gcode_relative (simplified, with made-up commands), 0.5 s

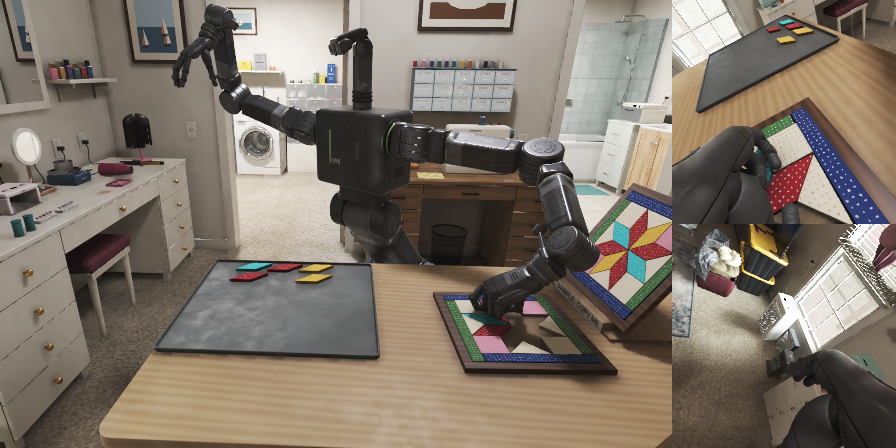R 341 -392 475, 0 0 -100, 100 0 0, 96, tips 15 -12 123, 21 106 124, 4 106 125, -13 107 122, -28 104 102. L 232 581 11, -19 -16 -97, -65 76 0, 25, tips 17 -19 107, 17 -73 108, 6 -45 65, -10 -42 58, -22 -41 52. Base. Camera 1059 851 514, -69 -63 -35, -67 74 1

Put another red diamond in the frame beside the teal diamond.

T2 G91 G1 X1.1 Y-1.8 Z-0.5 A0.0 B0.0 C0.0 S26.3
T2 M100 (index) -0.9 -0.4 0.7
